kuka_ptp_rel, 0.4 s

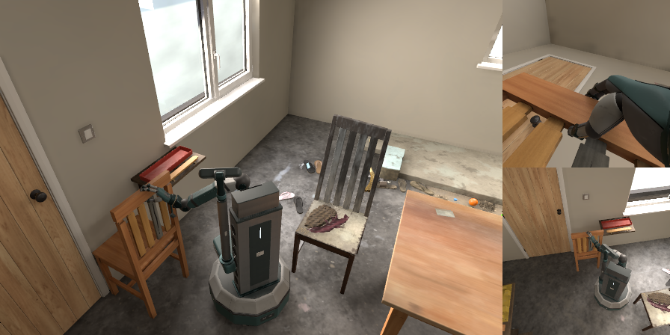R joints -73 -4 123 -65 -3, 207 531 949, 32 95 0, -4 2 100, 63, tips 17 9 125, 20 87 126, 4 87 125. Torso joints 151. Base. Camera -1232 518 2070, 74 -32 -58, -41 -91 -1

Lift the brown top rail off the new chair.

PTP_REL {A1 -0.08, A2 -0.62, A3 -1.03, A4 1.65, A5 -0.05}
GRIP(48.7)
SET_thumb({thumb_x -0.9, thumb_y 0.2, thumb_z 0.1})
